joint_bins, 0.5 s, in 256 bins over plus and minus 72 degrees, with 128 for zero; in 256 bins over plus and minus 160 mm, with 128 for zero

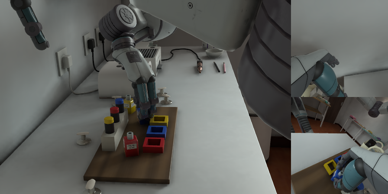R joints 63 71 -38 119 105 -72 -62, 530 -285 51, 0 2 -100, -11 99 2, 29, tips 22 34 154, 34 83 154, 9 82 155. L joints 116 24 -66 97 51 -97 62, 819 -22 310, 0 0 -100, -100 0 0, 119, tips 22 14 152, 30 -130 154, 6 -130 154. Torso joints 353. Camera 702 543 408, -20 -91 -35, -97 23 -4

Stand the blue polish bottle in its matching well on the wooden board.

129 129 129 129 129 127 130 22 129 139 124 127 123 126 128 124 126 128 128 128 128 128 128 128 255 128 128 128 128 128 128 128 128 128 128
